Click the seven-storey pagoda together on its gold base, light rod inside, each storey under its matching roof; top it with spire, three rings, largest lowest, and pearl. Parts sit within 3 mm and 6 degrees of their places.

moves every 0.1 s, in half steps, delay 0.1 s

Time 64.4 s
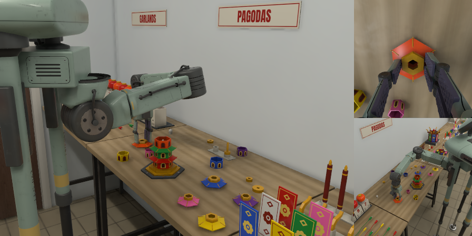C516 R460618593500600500582500558040e508544517

hold
hold
hold
hold
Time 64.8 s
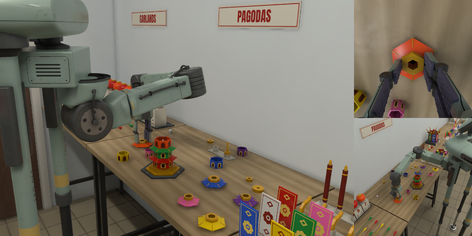C516 R460618593500600500582500558040e508544517

hold
R500488500
R499472498
R505448488
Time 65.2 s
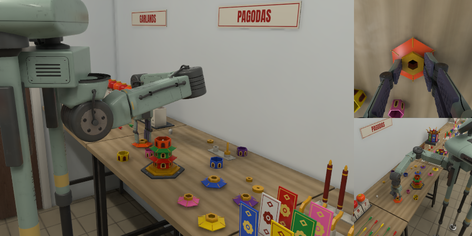C516 R460616593500600501582500558040e508542516

R512432474
R519428448
R526438427497500499500e534470434
R532442417e536472424
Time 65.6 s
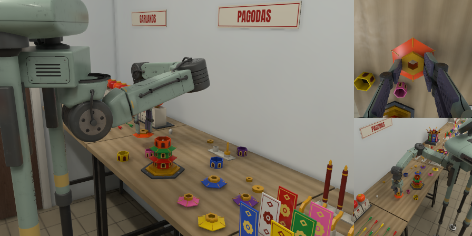C516 R462604587500600501582499558040e511536510

R533444414498502501500
R533444414
R532446412
R535452409497502499500
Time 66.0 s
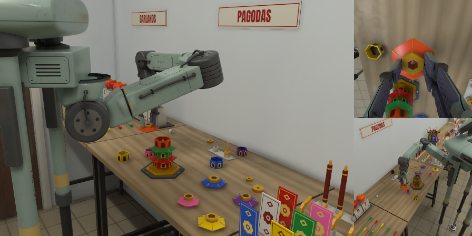C516 R471589566500600501582499557040e520528487

R536462406
R538478402
R537492401
R536502406498502501500
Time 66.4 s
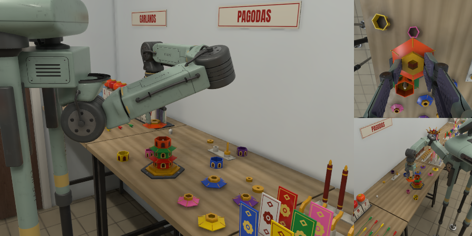C516 R479583545501600501583499556040e524526463

R530506418
R523506439
R513502464
R506502486
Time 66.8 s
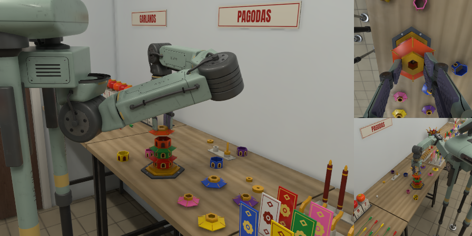C516 R485583530501600501583499556040e524529449

R503500496
R500500500
hold
R500502500
R500508500
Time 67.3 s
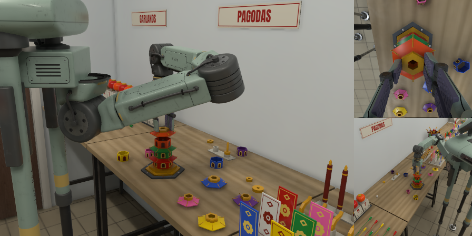C516 R485583528501600500583500556040e524529447

R500514500501502502500
R500518500
R500520500
R500522500500502500500
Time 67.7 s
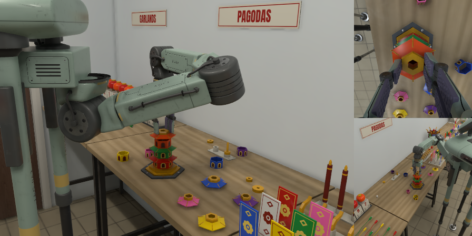C516 R485586528500600500584500555040e524531447

R500522500
R500524500
R502530499
R502530499
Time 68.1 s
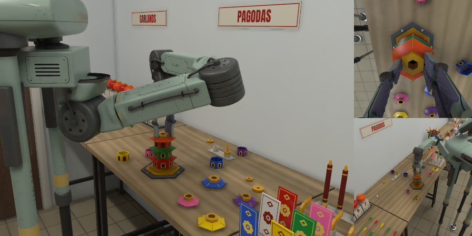C516 R485589528500600500584500554040e524532447

hold
hold
R500518500
R500508500
R500504500
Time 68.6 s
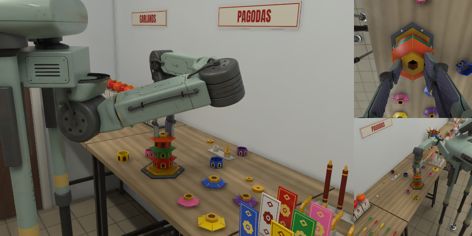C516 R485589528500600501584499555040e524532447

R500500500498500501512
hold
R500498500
hold
